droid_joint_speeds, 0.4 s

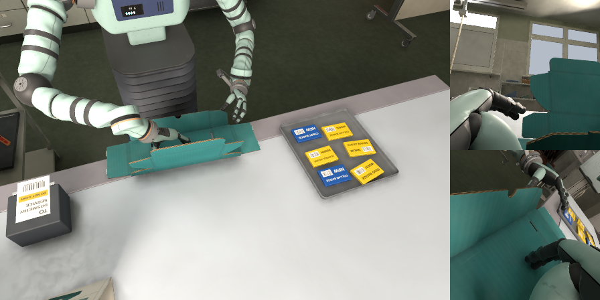R joints 60 37 -51 88 102 -72 -23, 511 -36 793, 7 2 -100, -1 100 2, 81, tips 13 -9 103, 18 89 104, 3 90 105. L joints -3 33 -17 117 118 1 -43, 454 165 821, 52 -77 -37, -80 -28 -53, 81, tips 13 11 103, 18 -88 105, 3 -90 105. Torso joints 194. Base. Camera 1071 -91 1541, -55 23 -81, 34 94 3

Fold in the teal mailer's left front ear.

[0.00, 0.00, 0.00, 0.00, 0.00, 0.00, 0.00, 0.13, 0.000, 0.000, 0.000, 0.000, 0.000, 0.000, 0.001, -0.005, 0.003, 0.01, -0.01, 0.00, -0.02, 0.00, 0.00, 0.00, 0.00, 0.000, 0.000, 0.000, 0.000, 0.000, 0.000, 0.000, 0.000, 0.000, 0.000, 0.000, 0.000, 0.000]
